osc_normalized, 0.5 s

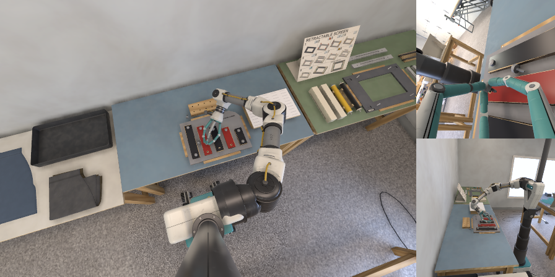R 400 -131 72, -66 61 -44, 34 -28 -90, 9, tips 0 -6 196, 14 5 198, -12 3 198. Base. Camera 31 -25 1140, 34 -11 -93, -30 -95 0

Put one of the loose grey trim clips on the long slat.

[-0.131, 0.016, -0.074, 0.054, 0.082, -0.050, 1.00, 0.000, 0.000, 0.000, -0.006, 0.000, 0.000, 0.000, 0.000, 0.000, 0.000, 0.000, 0.000]
